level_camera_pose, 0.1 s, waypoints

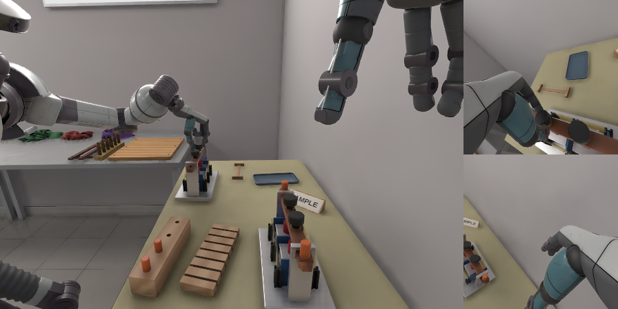R 153 31 247, 0 100 0, 93 0 37, 119, tips 21 -14 152, 30 130 154, 6 130 155. L -144 286 977, 0 100 0, -75 0 -66, 14, tips 21 -33 153, 23 -81 154, 9 -54 87. Base. Camera 461, -1 32 95, 100 2 0
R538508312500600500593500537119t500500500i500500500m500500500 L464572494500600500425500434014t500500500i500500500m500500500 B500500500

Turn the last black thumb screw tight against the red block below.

L464572494500600500401500484001t502489498i502512497m500500496
